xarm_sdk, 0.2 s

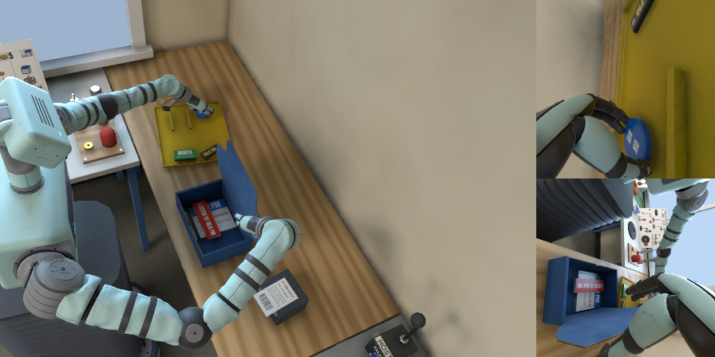R 543 -117 274, 34 32 -88, -70 72 0, 81, tips 13 -10 103, 18 89 104, 3 90 105. L 558 590 22, 31 35 -88, -80 60 -4, 49, tips 12 -8 104, 18 -71 105, 3 -67 105. Base. Camera 258 -706 1376, 27 54 -80, 95 -30 12
right.set_servo_cartesian([542.9, -116.9, 274.3, -179.9, 27.9, -135.8])
right.set_gripper_position(850)
right.move_thumb(12.7, -10.5, 103.3)
right.move_index(17.8, 89.1, 104.2)
right.move_middle(3.4, 89.7, 105.3)
left.set_servo_cartesian([558.5, 589.6, 21.5, -177.5, 27.8, -125.5])
left.set_gripper_position(512)
left.move_thumb(11.9, -7.5, 104.4)
left.move_index(18.0, -70.6, 105.0)
left.move_middle(3.2, -66.7, 104.9)
base.move(0.0, 0.0, 0.0)

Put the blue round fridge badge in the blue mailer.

right.set_servo_cartesian([542.7, -116.6, 274.6, -179.9, 27.9, -135.8])
right.move_thumb(12.6, -10.3, 103.3)
right.move_index(17.8, 89.0, 104.3)
right.move_middle(3.4, 89.6, 105.3)
left.set_servo_cartesian([557.2, 586.6, 53.0, -177.5, 27.8, -125.5])
left.set_gripper_position(359)
left.move_thumb(12.9, -18.6, 103.6)
left.move_index(17.6, -61.7, 104.3)
left.move_middle(3.4, -63.3, 104.3)
base.move(0.0, 0.1, 0.0)
